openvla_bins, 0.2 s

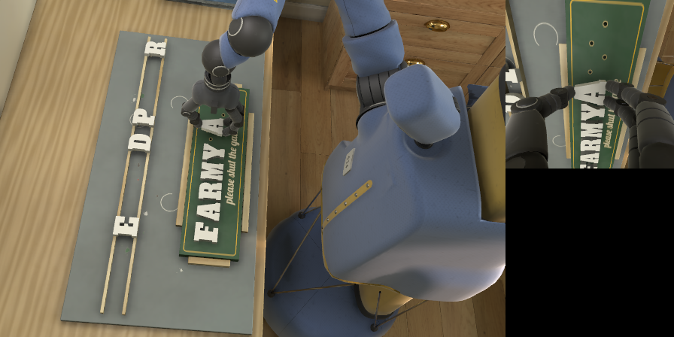R -102 -113 1401, -12 45 88, 99 11 8, 49, tips 0 -36 176, 15 35 178, -15 35 178. Base. Camera 1268, 13 -46 -88

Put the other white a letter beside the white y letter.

133 135 132 128 128 128 58 128 128 128 128 128 128 128 128 128 128 128 128
